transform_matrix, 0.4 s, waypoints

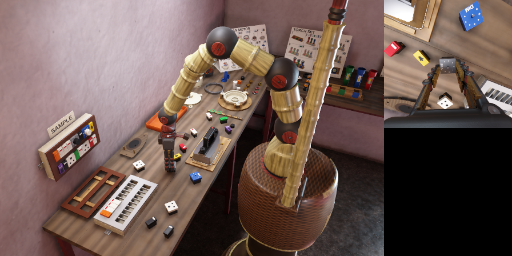R 540 61 58, 1 0 -100, -43 90 0, 43. Base. Camera -47 1026 1122, 35 -72 -61, -90 -44 0
matrix: -0.901 -0.433 0.007 0.540 -0.433 0.901 -0.001 0.061 -0.006 -0.004 -1.000 0.058; gripper: 0.043
base: 0.000 0.000 0.000

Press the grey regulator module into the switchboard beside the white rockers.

matrix: -1.000 0.000 0.006 0.560 0.000 1.000 -0.002 0.119 -0.006 -0.002 -1.000 0.098; gripper: 0.033
